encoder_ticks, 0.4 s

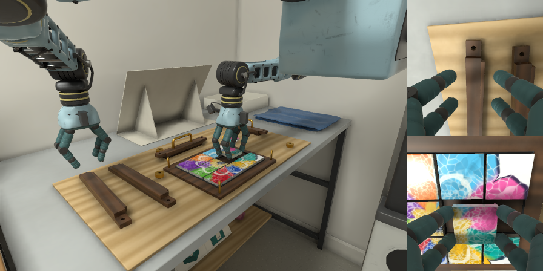R joints 50 28 -85 114 -128 90 -6, 324 -42 48, 0 0 -100, 0 -100 0, 44, tips 19 -30 131, 19 30 131, -19 30 131, -19 -30 131. L joints 82 52 -103 86 -94 70 -60, 509 301 84, 0 0 -100, -8 -100 0, 40, tips 19 28 131, 19 -28 131, -19 -28 131, -19 28 131. Torso joints 759. Base. Camera -76 490 332, 65 -68 -34, -72 -69 -1
2615,2371,1076,3342,587,3077,1976,44,19,-30,131,19,30,131,-19,30,131,-19,-30,131,2976,2645,872,3023,975,2840,1363,40,19,28,131,19,-28,131,-19,-28,131,-19,28,131,759,0,0,2048

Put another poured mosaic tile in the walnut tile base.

2617,2351,1066,3319,583,3095,1986,29,19,-21,129,19,14,127,-19,14,127,-19,-15,127,2976,2645,872,3024,975,2840,1364,39,19,29,131,19,-28,131,-19,-29,132,-19,28,132,759,0,0,2048
